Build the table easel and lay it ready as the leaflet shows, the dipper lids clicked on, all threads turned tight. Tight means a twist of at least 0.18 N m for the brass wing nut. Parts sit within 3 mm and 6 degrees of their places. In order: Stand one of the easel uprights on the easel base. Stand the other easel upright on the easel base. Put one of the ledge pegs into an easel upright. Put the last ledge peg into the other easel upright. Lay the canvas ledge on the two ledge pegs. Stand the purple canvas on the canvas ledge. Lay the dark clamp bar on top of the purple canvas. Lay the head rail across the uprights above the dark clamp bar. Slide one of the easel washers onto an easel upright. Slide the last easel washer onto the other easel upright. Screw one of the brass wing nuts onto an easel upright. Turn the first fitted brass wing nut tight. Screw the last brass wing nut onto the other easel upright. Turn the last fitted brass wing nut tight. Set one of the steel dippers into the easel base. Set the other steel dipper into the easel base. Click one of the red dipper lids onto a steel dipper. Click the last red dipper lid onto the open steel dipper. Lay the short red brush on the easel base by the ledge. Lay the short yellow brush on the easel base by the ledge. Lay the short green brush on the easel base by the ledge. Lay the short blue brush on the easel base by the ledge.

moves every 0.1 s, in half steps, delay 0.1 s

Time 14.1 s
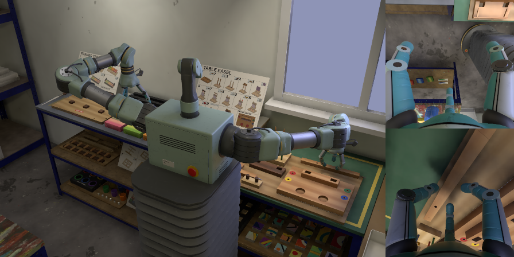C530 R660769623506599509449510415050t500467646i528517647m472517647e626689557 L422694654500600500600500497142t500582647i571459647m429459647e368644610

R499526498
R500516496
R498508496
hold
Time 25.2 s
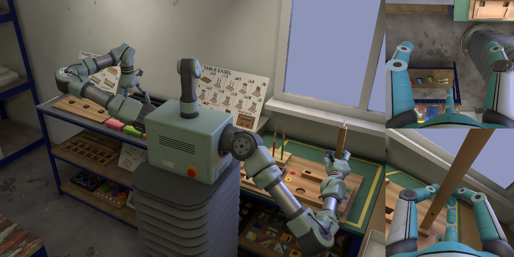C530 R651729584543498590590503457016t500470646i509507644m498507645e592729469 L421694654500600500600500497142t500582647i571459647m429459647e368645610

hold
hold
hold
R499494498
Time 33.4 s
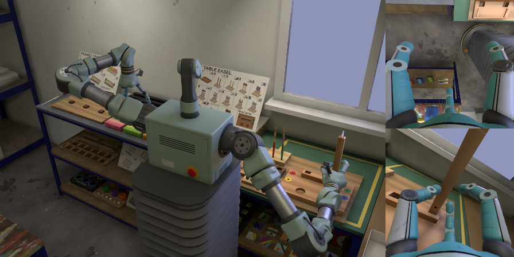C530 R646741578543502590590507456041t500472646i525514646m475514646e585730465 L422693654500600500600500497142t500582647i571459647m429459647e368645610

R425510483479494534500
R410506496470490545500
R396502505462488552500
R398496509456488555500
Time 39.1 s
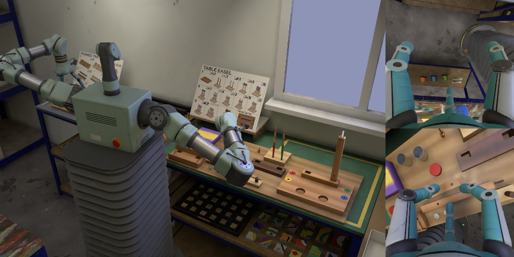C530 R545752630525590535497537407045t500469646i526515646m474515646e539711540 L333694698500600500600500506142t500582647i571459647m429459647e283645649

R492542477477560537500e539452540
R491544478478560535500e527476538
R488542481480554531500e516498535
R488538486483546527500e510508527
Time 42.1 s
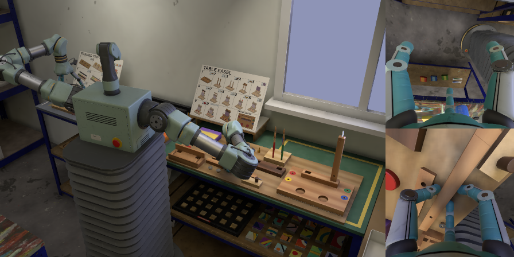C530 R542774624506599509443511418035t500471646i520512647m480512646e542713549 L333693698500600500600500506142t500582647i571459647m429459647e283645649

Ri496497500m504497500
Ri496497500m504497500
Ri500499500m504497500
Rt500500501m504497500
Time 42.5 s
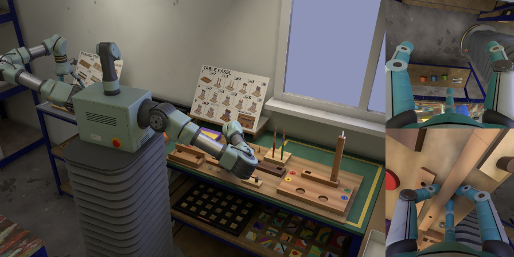C530 R542774624506599509443510418030t500470646i517510647m484510647e543713549 L333693698500600500600500506142t500582647i571459647m429459647e283645649

Rm505496499
Rm505496500
Rt500501499m505496499
Rt500501499m505496499
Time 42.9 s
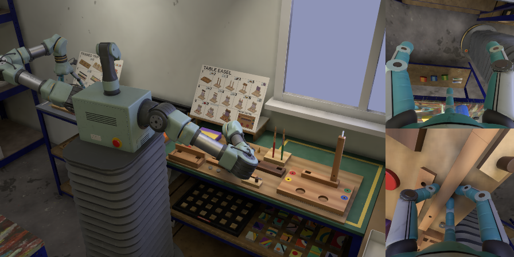C530 R542774624506599509443511418028t500469647i518510647m487509648e543713549 L333694698500600500600500506142t500582647i571459647m429459647e283645649

Rm506495499
hold
Rm506495499
Ri499500499
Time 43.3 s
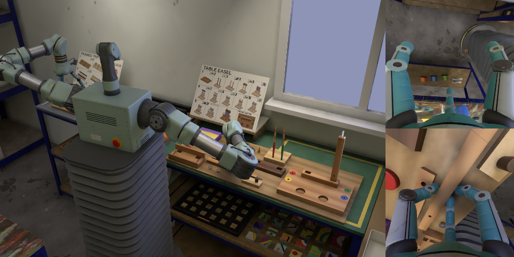C530 R542774624506599509443510418027t500468647i518510647m491507648e543713549 L333694698500600500600500506142t500582647i571459647m429459647e283645649

Rt500508498i491495496m509493494
Rt500515495i484491492m516489488
Rt500519493i481489489m519486484
R499496498m515486487
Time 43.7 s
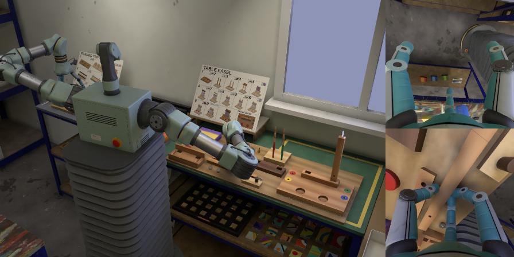C530 R542774624506599509443510418016t500469647i509506643m498506645e543713549 L333693698500600500600500506142t500582647i571459647m429459647e283645649

R499492498t500518493m515486487
R499484498
R499472498
R499460498
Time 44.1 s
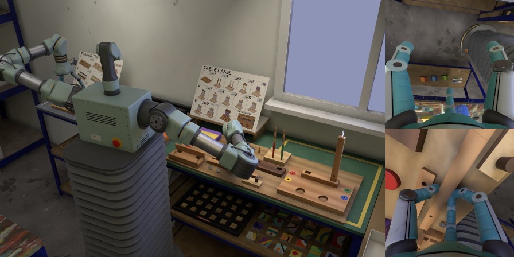C530 R542772624506599509443511418016t500470646i509506643m498506645e543712549 L333693698500600500600500506142t500582647i571459647m429459647e283645649

R499448498
R499446498
R499454498
R499468498
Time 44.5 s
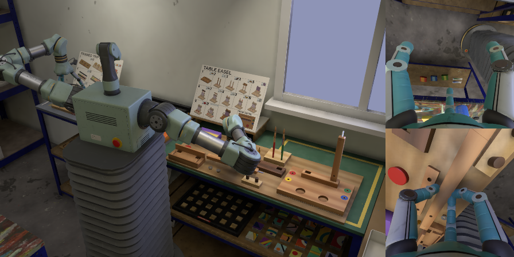C530 R542765624506599509443511418016t500470646i509506643m498506645e545706549 L333693698500600500600500506142t500582647i571459647m429459647e283645649

hold
hold
R499496498
hold
hold
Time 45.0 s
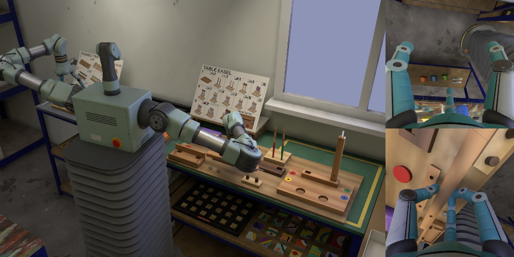C530 R542763624506599509443511418016t500470646i509506643m498506645e546705549 L333693698500600500600500506142t500582647i571459647m429459647e283645649

R504492498498494496500
R512486496496488493500
R522474495493476488500
R534464491492466484500
R548450488491454478500
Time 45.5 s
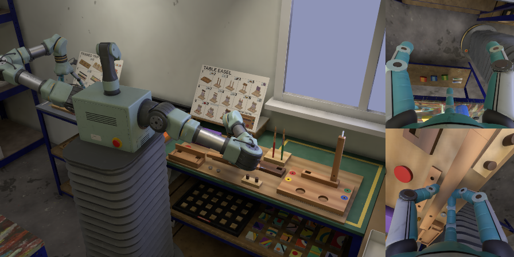C530 R544761624509599507451511414016t500470646i509506643m498506645e548700550 L333693698500600500600500506142t500582647i571459647m429459647e283645649

R560442484489446474500
R564440484493446474500e518366491
R560446484495450478500e513326500 Le502500504
R553450485499456480500e503316505
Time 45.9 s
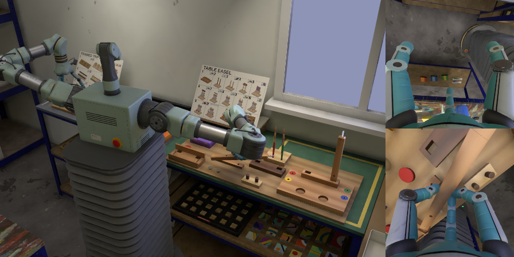C530 R554752621521598506479511403016t500470646i509506643m498506645e551681549 L333693698500600500600500506142t500582647i571459647m429459647e283645649

R561446483502454478500e487322500
R578436477507446474500
R597428469512440471500
R607424464517438468500
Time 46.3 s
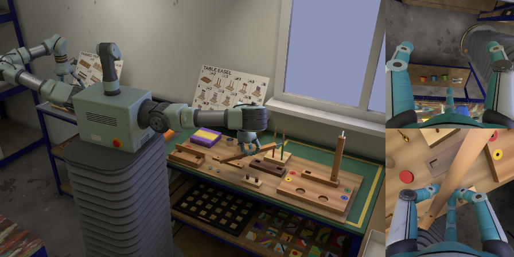C530 R566743619531594514508512401016t500470646i509506643m498506645e547653548 L333693698500600500600500506142t500582647i571459647m429459647e283645648

R615426460522438465500
R616428459528440463500
R610438460530446464500
R598448464530454466500
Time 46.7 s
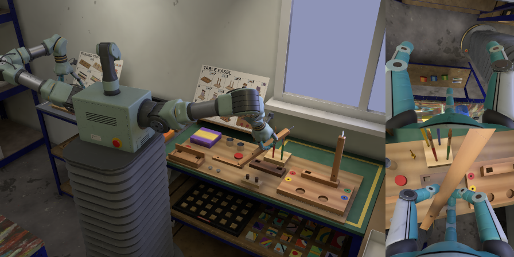C530 R585732614539584537544518412016t500470646i509506643m498507645e538640539 L333693698500600500600500506142t500582647i571459647m429459647e283645649

R590456468529462469500
R592460469534464466500
R598462466540464461500
R598468464546466455500
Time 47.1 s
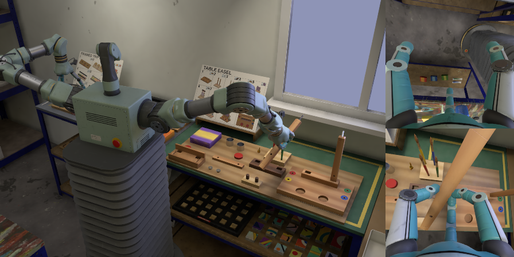C530 R601725609543568560566522428016t500470646i509506643m498507645e537637541 L333693698500600500600500506142t500582647i571459647m429459647e283645649

R593478462549468451500
R587490463548472450500
R580498467549478447500
R567504476544484450500
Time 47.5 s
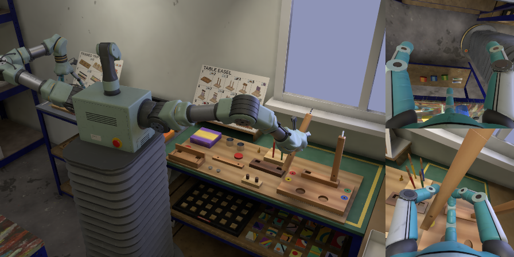C530 R616721603544537582583518447016t500470646i509506643m498507645e542655535 L333693697500600500600500506142t500582647i571459647m429459647e283645649

R554508483538488453500
R538506487530492462500
R526506489524496472500
R514500493516498483500
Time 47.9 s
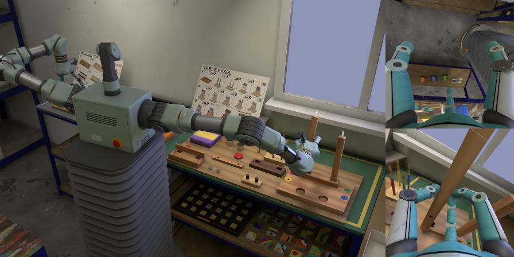C530 R626722600544508590589507456016t500470646i509506643m498507645e547673540 L333693698500600500600500506142t500582647i571459647m429459647e283645649

hold
R499496498
hold
hold
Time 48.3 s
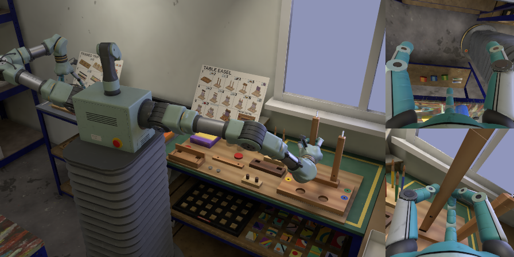C530 R627722600543501590590504457016t500470646i509506643m498507645e548676542 L333693698500600500600500506142t500582647i571459647m429459647e283645649

hold
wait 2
R499496498499500498500
R497494499
hold
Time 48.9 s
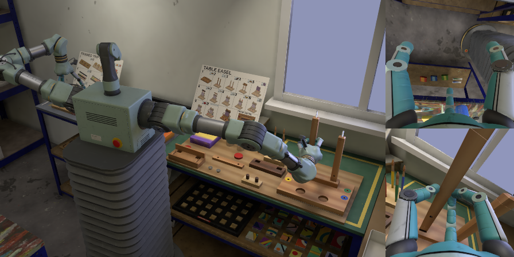C530 R627722600544501590590504456016t500470646i509506643m498507645e548676542 L333693698500600500600500506142t500582647i571459647m429459647e283645649

hold
hold
R496496497
R496500497
R497504499501500502500
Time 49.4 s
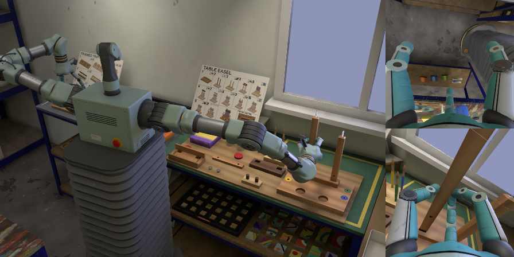C530 R627722600544501590590503456016t500470646i509506643m498507645e548675541 L333693698500600500600500506142t500582647i571459647m429459647e283645649

R499508498
R500510500
R499510498
R499508498
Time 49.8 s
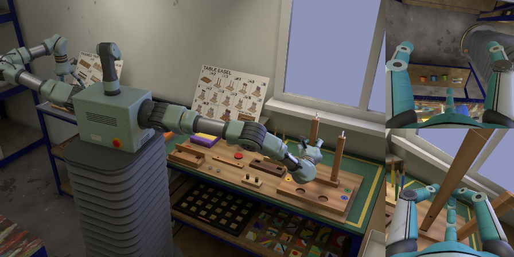C530 R627724600544501590590504456016t500470646i509506643m498507645e548677542 L333693698500600500600500506142t500582647i571459647m429459647e283645649

R499506498
R497506499503500501500
R497506499
R497508499
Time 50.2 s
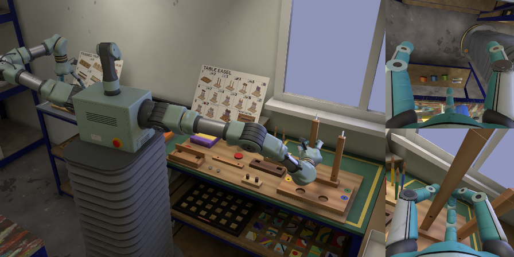C530 R627725600544501590590505456016t500470646i509506643m498507645e548679543 L333693698500600500600500506142t500582647i571459647m429459647e283645649

R497508499500500500500
R497510499
R497496499
hold
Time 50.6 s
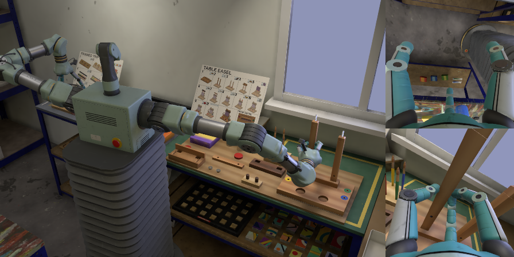C530 R627727600544501590590505456016t500470646i509506643m498506645e549680544 L333693698500600500600500506142t500582647i571459647m429459647e283645649

hold
hold
hold
hold
